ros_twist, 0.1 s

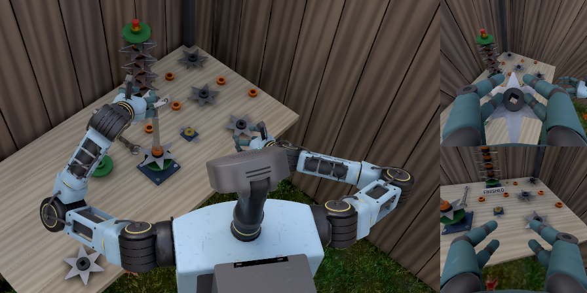R 529 -116 160, 78 38 -50, 44 -90 0, 50, tips 19 -33 131, 19 33 131, -19 33 131, -19 -33 131. L 486 203 431, 79 -35 -50, -41 -91 0, 28, tips 19 22 131, 19 -22 131, -19 -25 132, -19 25 132. Base. Camera -456 191 1429, 60 -14 -79, -15 -99 5

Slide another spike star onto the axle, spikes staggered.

right_twist: {linear: {x: 0.000, y: 0.000, z: 0.000}, angular: {x: 0.00, y: 0.00, z: 0.00}}
right_gripper: {position: 0.050}
right_thumb: {thumb_x: 0.000, thumb_y: 0.000, thumb_z: 0.000}
right_index: {index_x: 0.000, index_y: 0.000, index_z: 0.000}
right_middle: {middle_x: 0.000, middle_y: 0.000, middle_z: 0.000}
right_ring: {ring_x: 0.000, ring_y: 0.000, ring_z: 0.000}
left_twist: {linear: {x: 0.146, y: -0.067, z: -0.001}, angular: {x: 0.00, y: 0.00, z: 0.00}}
left_gripper: {position: 0.028}
left_thumb: {thumb_x: 0.000, thumb_y: 0.000, thumb_z: 0.000}
left_index: {index_x: 0.000, index_y: 0.000, index_z: 0.000}
left_middle: {middle_x: 0.000, middle_y: 0.006, middle_z: -0.010}
left_ring: {ring_x: 0.000, ring_y: -0.010, ring_z: -0.010}
cmd_vel: {linear: {x: 0.000, y: 0.000}, angular: {z: 0.00}}
